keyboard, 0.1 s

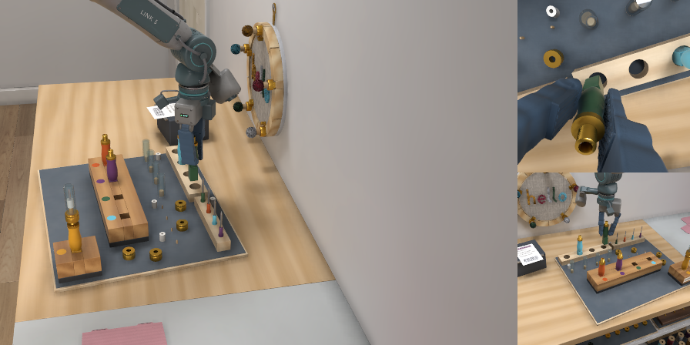R -114 714 1287, 1 100 0, 25 0 97, 22. Base. Camera 822, 2 51 86, 100 -4 0

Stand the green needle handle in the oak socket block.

> a14 r9 s8 x22
